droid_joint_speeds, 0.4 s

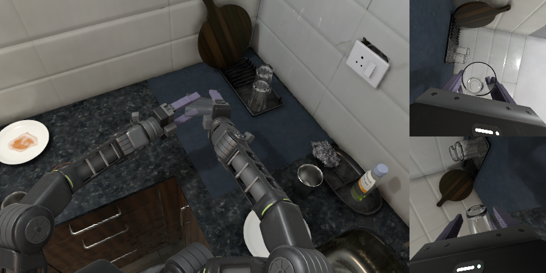R joints -6 -35 -32 134 94 -13 151, 443 -507 219, 82 -35 -45, -35 32 -88, 85. L joints -37 62 14 73 106 32 127, 476 -464 222, 10 -99 -2, -5 -3 100, 73. Torso joints 540. Camera -87 -102 1002, 47 -34 -82, -54 -84 4

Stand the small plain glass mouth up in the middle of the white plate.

[-0.21, -0.48, -0.21, -0.07, 0.57, -0.35, -0.91, 0.22, -0.01, -0.02, 0.00, 0.04, -0.02, 0.01, -0.05, 0.43, 0.000]
